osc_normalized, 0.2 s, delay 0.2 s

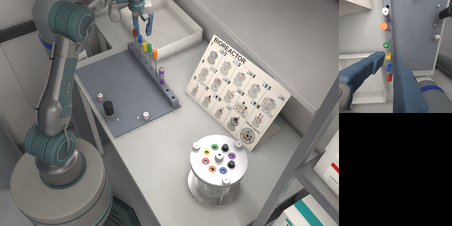R 640 88 253, -2 -1 -100, -72 69 0, 27. Base. Camera -247 -668 1223, 50 34 -80, 56 -83 0

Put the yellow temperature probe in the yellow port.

[0.019, -0.009, -0.057, 0.000, 0.000, 0.000, 0.39, 0.000, 0.000, 0.000]
